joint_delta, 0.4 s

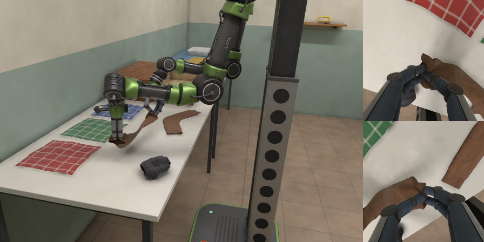R joints -35 2 101 13 -64 160, 447 60 132, 0 1 -100, -61 -79 0, 0, tips 0 -4 140, 12 8 144, -12 8 144. L joints 28 10 91 42 -103 90, 500 359 132, 1 -2 -100, 34 -94 2, 0, tips 0 7 146, 12 -4 146, -12 -6 147. Torso joints 751. Base. Camera 29 1386 642, 19 -91 -37, -98 -22 3

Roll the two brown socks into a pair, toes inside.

R599425587568455390500t500519489i500482491m500483492 L410430594495548591500t500467478i500524486m500526485 B500500500
